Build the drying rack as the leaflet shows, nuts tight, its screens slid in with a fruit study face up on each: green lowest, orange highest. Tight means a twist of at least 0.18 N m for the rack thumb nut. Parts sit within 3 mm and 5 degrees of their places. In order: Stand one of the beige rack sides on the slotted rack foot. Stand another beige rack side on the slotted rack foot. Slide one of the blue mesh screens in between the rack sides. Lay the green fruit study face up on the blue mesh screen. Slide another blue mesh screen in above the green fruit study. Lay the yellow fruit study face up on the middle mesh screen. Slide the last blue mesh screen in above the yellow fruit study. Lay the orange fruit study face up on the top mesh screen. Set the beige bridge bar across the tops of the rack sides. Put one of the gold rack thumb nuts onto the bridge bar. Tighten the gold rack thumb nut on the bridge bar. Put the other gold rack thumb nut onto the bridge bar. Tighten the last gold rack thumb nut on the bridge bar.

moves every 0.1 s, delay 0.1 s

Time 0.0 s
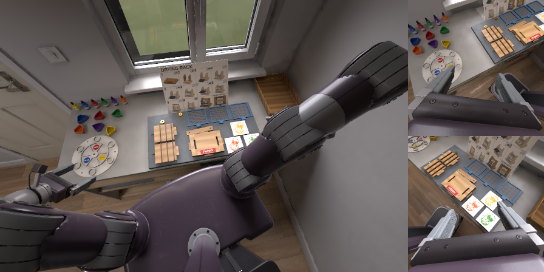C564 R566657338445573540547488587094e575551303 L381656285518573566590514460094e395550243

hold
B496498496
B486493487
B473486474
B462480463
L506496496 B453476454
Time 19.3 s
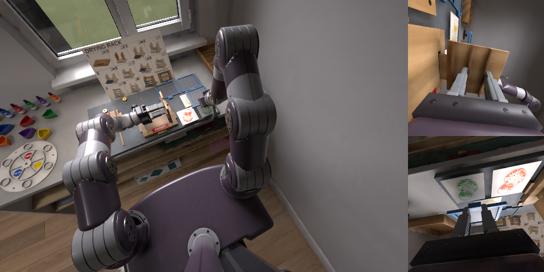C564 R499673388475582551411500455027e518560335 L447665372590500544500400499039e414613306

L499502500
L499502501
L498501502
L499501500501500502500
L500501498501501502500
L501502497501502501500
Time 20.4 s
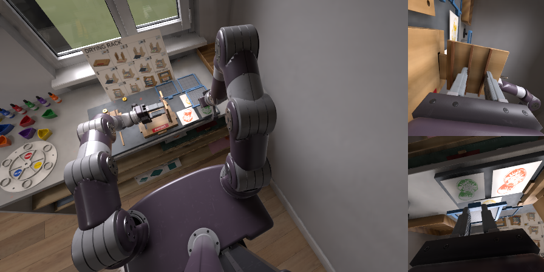C564 R499673387475582551411500455027e518560334 L447665372591500542501400498039e414615306

L501502501
hold
L501501502
L502501503
L503502502
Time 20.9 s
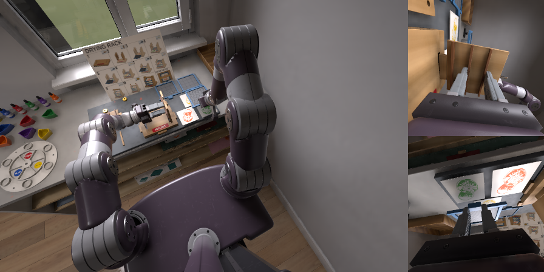C564 R499673388475582551411500455027e518560335 L447665373591500542501400499039e414615307

L503501500
L503501498
L503501497
L504501496
hold
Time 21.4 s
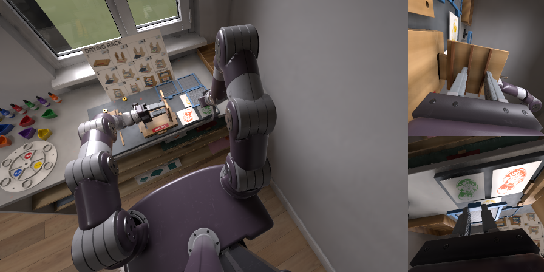C564 R499673387475582551411500455027e518560334 L447665373591500542501400498039e415615306

L502502496
L501502496
L500502496
L500502496
L500502496
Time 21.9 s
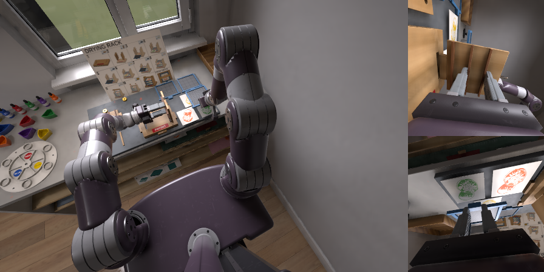C564 R499673387474582551411500455027e518560334 L448665373591500542501400498039e415614306

L499502495
hold
L498502497
L498502498
L497502499
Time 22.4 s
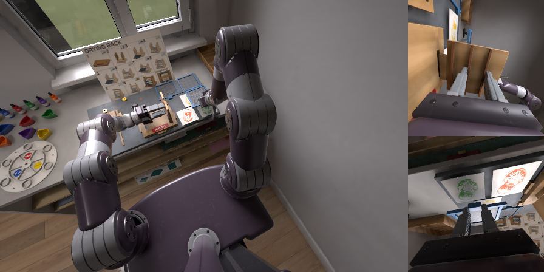C564 R499673387474582551411500455027e518560334 L447665372591499542500400498039e414614306

L498501498
L500502498
hold
hold
hold
